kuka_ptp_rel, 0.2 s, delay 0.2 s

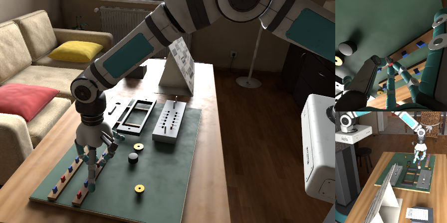R joints -15 59 73 0 48 5, 690 170 42, 0 0 -100, 98 18 0, 8, tips 0 -12 147, 112 -36 129, 7 9 147, -8 10 147, -111 -36 131. Torso joints 738. Base. Camera 300 638 591, 30 -79 -53, -92 -38 5

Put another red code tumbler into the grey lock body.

GRIP(0.0)
SET_thumb({thumb_x 0.0, thumb_y 3.6, thumb_z -3.6})
SET_middle({middle_x -0.5, middle_y -0.3, middle_z -4.8})
SET_ring({ring_x 0.6, ring_y -1.0, ring_z -3.4})
SET_little({little_x 1.9, little_y 0.6, little_z 1.5})
